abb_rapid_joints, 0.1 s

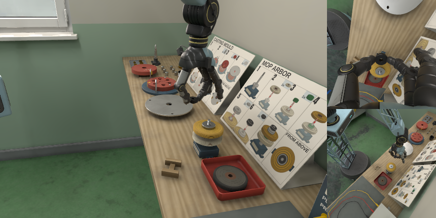R joints 19 43 15 104 -18 35 15, 713 -87 1023, 0 0 -100, 99 -14 0, 29, tips 0 -28 175, 30 94 176, 0 24 178, -30 96 176. Torso joints 679. Base. Camera 137 -635 1372, 56 69 -45, 78 -62 2
MoveAbsJ [19.4,43.3,15.4,104.2,-18.3,34.8,15.3], vmax, fine, tool0;
g_MoveTo 28.8;
Set_thumb [0.0,-27.9,175.4];
Set_index [30.3,94.1,175.9];
Set_middle [0.0,24.2,177.7];
Set_ring [-30.3,95.5,176.2];
Set_torso [679.3];
Set_base [0.0,0.0,0.0];

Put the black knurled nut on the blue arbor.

MoveAbsJ [24.9,44.4,21.5,104.1,-25.3,36.3,-5.7], vmax, fine, tool0;
g_MoveTo 14.3;
Set_thumb [0.0,-19.3,172.7];
Set_index [30.3,94.1,175.8];
Set_middle [0.0,10.1,173.4];
Set_ring [-30.3,95.2,176.3];
Set_base [0.1,0.0,0.0];
